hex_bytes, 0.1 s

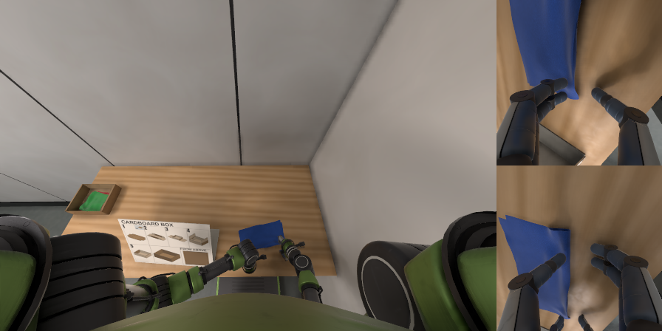R 185 993 138, -7 98 18, 36 19 -92, 37, tips 0 -29 146, 12 25 147, -12 25 147. L -5 993 105, -6 93 36, 16 36 -92, 35, tips 0 27 146, 12 -25 147, -12 -25 146. Base. Camera 1020, 0 83 56, 100 0 0

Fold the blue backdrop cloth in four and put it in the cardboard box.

7F77F97B07E57FC7D682C80080E8048008008008008008007F97EB7B27BF7DF7C284A800800800800800800800800800800800800
